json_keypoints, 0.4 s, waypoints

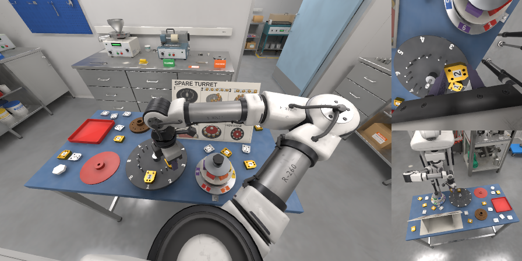R 493 138 119, 0 -1 -100, -76 -65 1, 46. Base. Head 8 46. Camera 250 12 553, 69 10 -72, 14 -99 0
{"arm": {"points": [493.8, 139.0, 239.4, 518.3, 159.0, 119.1, 468.3, 116.1, 119.8]}, "base": [0.0, 0.0, 0.000], "head": [0.143, 0.803]}

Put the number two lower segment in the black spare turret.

{"arm": {"points": [477.0, 167.5, 213.5, 496.9, 186.2, 93.3, 456.2, 147.9, 93.6]}, "base": [-0.2, 0.2, 0.000]}
